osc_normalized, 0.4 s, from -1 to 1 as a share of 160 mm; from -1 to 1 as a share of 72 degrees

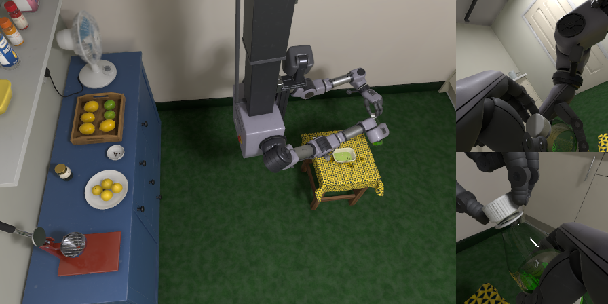R 733 34 602, 2 44 -90, 97 20 11, 28, tips 14 21 123, 22 64 124, 5 64 125, -13 73 120, -35 78 110. L 717 82 701, 16 -62 -77, -29 71 -64, 30, tips 15 -25 124, 23 -70 125, 5 -70 125, -11 -40 65, -27 -37 59. Base. Camera -301 -901 2291, 9 49 -87, 98 -20 -1

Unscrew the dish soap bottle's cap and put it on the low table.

[0.000, 0.000, 0.000, 0.000, 0.000, 0.000, 0.72, 0.000, 0.000, 0.000, 0.000, 0.000, 0.000, 0.000, 0.000, 0.000, 0.000, 0.000, 0.000, 0.000, 0.000, 0.000, -0.006, 0.000, -0.001, 0.000, -0.002, -0.007, 0.39, 0.000, 0.000, 0.000, -0.001, 0.032, -0.001, 0.000, 0.030, -0.001, 0.000, 0.000, 0.000, 0.000, 0.000, 0.000, 0.000, 0.000, 0.000]
